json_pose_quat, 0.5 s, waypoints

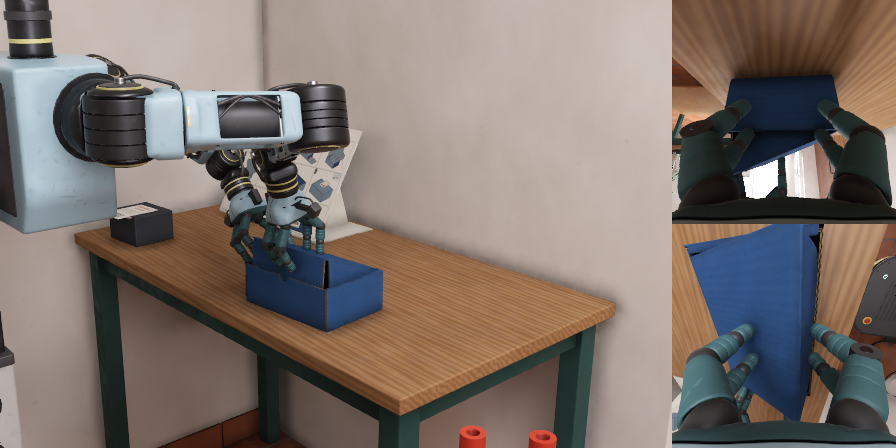R 510 -40 119, 24 1 -97, -97 -5 -24, 57, tips 19 -39 131, 19 35 131, -19 35 131, -19 -38 131. L 547 107 83, 4 -64 -76, 100 4 1, 69, tips 19 43 131, 19 -42 131, -19 -43 131, -19 45 131. Base. Camera -407 -1219 611, 63 73 -28, 76 -65 0
{"right": {"position": [0.510, -0.040, 0.119], "rotation": [0.089, -0.719, 0.684, -0.085], "gripper": 0.057, "thumb": [0.019, -0.039, 0.131], "index": [0.019, 0.035, 0.131], "middle": [-0.019, 0.035, 0.131], "ring": [-0.019, -0.038, 0.131]}, "left": {"position": [0.547, 0.107, 0.083], "rotation": [0.251, 0.653, 0.675, -0.233], "gripper": 0.069, "thumb": [0.019, 0.043, 0.131], "index": [0.019, -0.042, 0.131], "middle": [-0.019, -0.043, 0.131], "ring": [-0.019, 0.045, 0.131]}, "base": [0.000, 0.000, 0.000]}

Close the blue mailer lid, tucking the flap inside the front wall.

{"right": {"position": [0.493, -0.040, 0.097], "rotation": [0.000, -0.725, 0.689, -0.002], "gripper": 0.036, "thumb": [0.019, -0.029, 0.130], "index": [0.019, 0.025, 0.130], "middle": [-0.019, 0.024, 0.130], "ring": [-0.019, -0.024, 0.130]}, "left": {"position": [0.546, 0.107, 0.080], "rotation": [0.244, 0.653, 0.676, -0.236], "gripper": 0.070, "index": [0.019, -0.043, 0.131], "ring": [-0.019, 0.039, 0.132]}}
